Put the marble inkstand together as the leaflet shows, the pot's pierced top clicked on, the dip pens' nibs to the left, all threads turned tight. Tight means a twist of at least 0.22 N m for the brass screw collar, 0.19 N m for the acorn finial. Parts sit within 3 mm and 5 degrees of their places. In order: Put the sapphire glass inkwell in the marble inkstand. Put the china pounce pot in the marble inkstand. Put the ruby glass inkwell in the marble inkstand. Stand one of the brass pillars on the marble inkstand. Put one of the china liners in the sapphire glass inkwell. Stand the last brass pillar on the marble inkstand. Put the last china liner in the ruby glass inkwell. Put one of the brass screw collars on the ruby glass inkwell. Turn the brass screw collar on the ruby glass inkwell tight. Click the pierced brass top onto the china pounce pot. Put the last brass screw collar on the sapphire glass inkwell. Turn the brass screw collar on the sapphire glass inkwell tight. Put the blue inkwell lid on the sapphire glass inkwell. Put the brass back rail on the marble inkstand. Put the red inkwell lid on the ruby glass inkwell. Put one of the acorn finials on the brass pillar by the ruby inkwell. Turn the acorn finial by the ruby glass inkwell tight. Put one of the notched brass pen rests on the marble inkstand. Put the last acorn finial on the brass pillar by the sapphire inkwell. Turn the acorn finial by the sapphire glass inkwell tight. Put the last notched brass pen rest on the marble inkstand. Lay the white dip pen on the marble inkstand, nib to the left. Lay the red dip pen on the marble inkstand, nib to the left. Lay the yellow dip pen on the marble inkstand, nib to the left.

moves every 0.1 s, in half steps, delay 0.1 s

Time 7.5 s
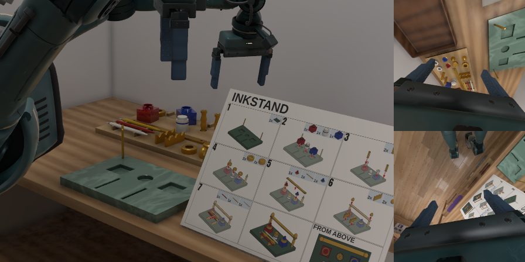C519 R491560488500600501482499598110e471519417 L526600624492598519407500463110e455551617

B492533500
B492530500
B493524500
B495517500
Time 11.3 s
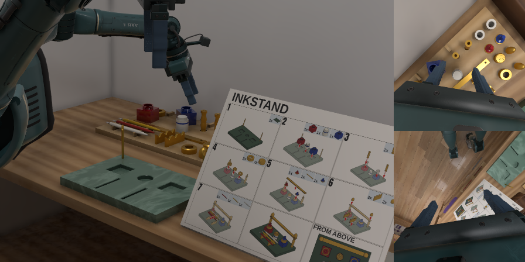C519 R485560502500600501482499598110e465519431 L501631697542590510505509401062e415573652

L477534573493460478500
L485522549495474486500
L496510522497486492500
hold
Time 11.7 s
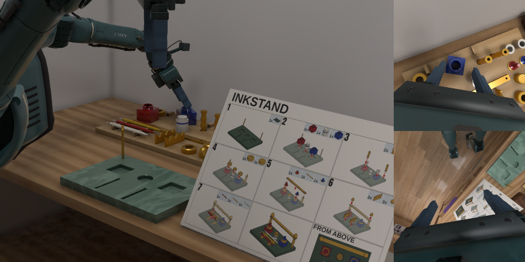C519 R485560502500600501482499598110e465519431 L496638711550585517531500405062e415576652

L500500500
hold
hold
hold
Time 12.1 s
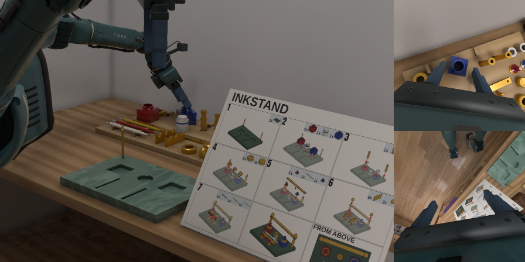C519 R485560502500600501482499598110e465519431 L496638711550585517532500405062e415576652

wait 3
L502500499
hold
L502500499
hold
hold
L504510502
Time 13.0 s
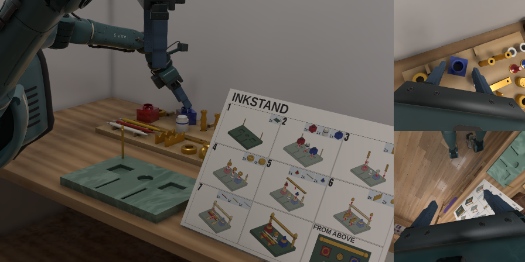C519 R485560502500600501482499598110e465519431 L497638711550585517532500405062e415576652

L508522504497502499500
L508540504
L504548502
L501540502
